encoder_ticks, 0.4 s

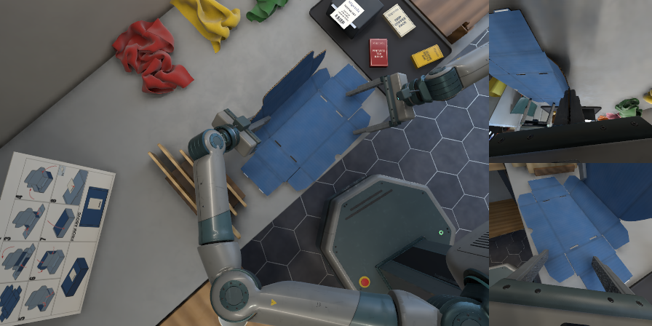R joints 75 33 -98 119 53 -45 29, 541 34 779, 25 59 -77, 92 -39 0, 110. L joints 77 56 -90 80 130 -61 113, 660 289 830, 6 -71 -70, 97 22 -13, 2. Torso joints 626. Base. Camera 492 464 1858, 9 -6 -99, -52 -85 0
2899,2428,930,3399,2645,1532,2377,110,2930,2687,1022,2956,3531,1352,3336,2,626,0,0,2048

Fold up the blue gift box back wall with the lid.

2885,2416,923,3384,2630,1518,2390,110,2936,2814,995,3214,3418,1546,3368,0,623,0,0,2048
